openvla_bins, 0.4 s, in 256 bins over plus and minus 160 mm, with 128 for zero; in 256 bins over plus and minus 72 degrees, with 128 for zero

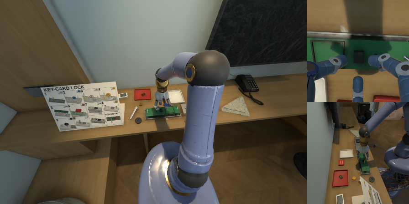R 55 30 758, 3 68 73, -94 -24 26, 37, tips 0 -27 147, 23 14 146, -22 13 146. Camera 701, 0 -63 -78

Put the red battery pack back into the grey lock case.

130 97 129 129 135 135 126 128 119 128 137 133 128 120 132 128
